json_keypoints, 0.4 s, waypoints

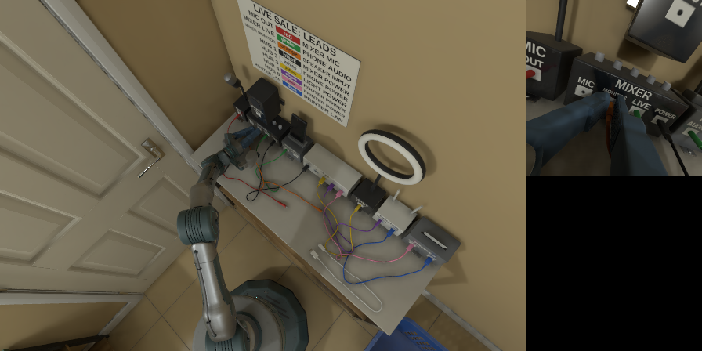R 784 295 897, 94 -30 -17, -29 -95 12, 8. Base. Camera 273 -177 2046, 27 28 -92, 45 -88 -14
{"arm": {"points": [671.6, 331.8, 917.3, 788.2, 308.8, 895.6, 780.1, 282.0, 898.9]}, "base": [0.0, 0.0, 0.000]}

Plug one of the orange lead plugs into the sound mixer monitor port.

{"arm": {"points": [682.8, 329.3, 918.4, 798.3, 303.1, 896.4, 792.5, 283.7, 898.8]}, "base": [0.4, 0.9, 0.000]}
